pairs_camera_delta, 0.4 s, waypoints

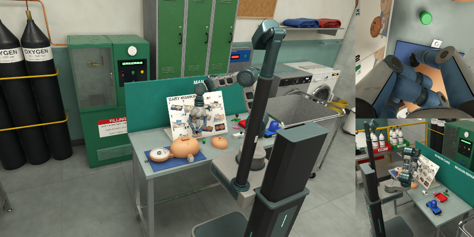R 123 73 1425, -5 96 29, -8 28 -96, 0, tips 0 20 129, 15 0 159, 0 -19 97, -14 0 160. Base. Camera 836, 5 -88 -47

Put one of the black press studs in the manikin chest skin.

position x=-98 y=+20 z=-28 rotation rx=-1.4 ry=-15.4 rz=-7.3 thumb thumb_x=+0 thumb_y=+8 thumb_z=-9 index index_x=-16 index_y=+0 index_z=-8 middle middle_x=+0 middle_y=-4 middle_z=+2 ring ring_x=+15 ring_y=+0 ring_z=-8 | base forward=+0 left=+0 turn_left=+0.0
